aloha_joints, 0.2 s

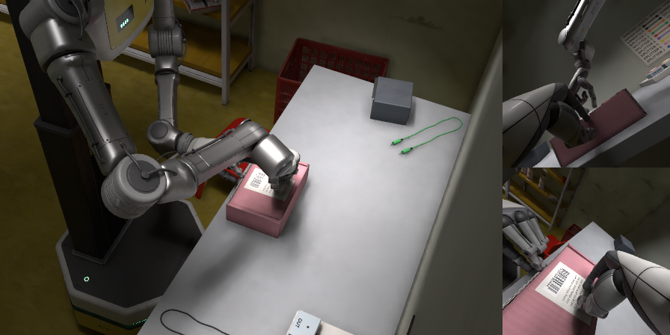R joints 49 45 -73 104 75 -44 -27, 542 -80 929, 1 -1 -100, 3 100 -1, 5, tips 16 35 133, 17 66 133, 7 47 78, -11 44 70. L joints -2 5 -66 76 -99 -64 111, 424 -78 900, 79 -4 -61, -61 3 -79, 5, tips 16 -35 134, 16 -67 136, 7 -47 80, -11 -43 71. Torso joints 912. Base. Camera 810 -1095 2152, -21 63 -74, 93 35 3
[-0.032, 0.091, -1.145, 1.333, -1.720, -1.112, 1.943, 0.05, 0.016, -0.035, 0.134, 0.016, -0.067, 0.136, 0.007, -0.047, 0.080, -0.011, -0.043, 0.071, 0.849, 0.786, -1.277, 1.821, 1.316, -0.771, -0.467, 0.05, 0.016, 0.035, 0.133, 0.017, 0.066, 0.133, 0.007, 0.047, 0.078, -0.011, 0.044, 0.070, 0.912, 0.000, 0.000, 0.000]

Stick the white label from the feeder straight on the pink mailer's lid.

[-0.030, 0.090, -1.141, 1.330, -1.712, -1.106, 1.940, 0.04, 0.016, -0.035, 0.134, 0.017, -0.064, 0.135, 0.007, -0.047, 0.081, -0.011, -0.043, 0.072, 0.818, 0.799, -1.287, 1.871, 1.251, -0.770, -0.406, 0.14, 0.015, 0.029, 0.134, 0.017, 0.072, 0.135, 0.007, 0.047, 0.078, -0.011, 0.044, 0.070, 0.911, 0.000, 0.000, 0.000]
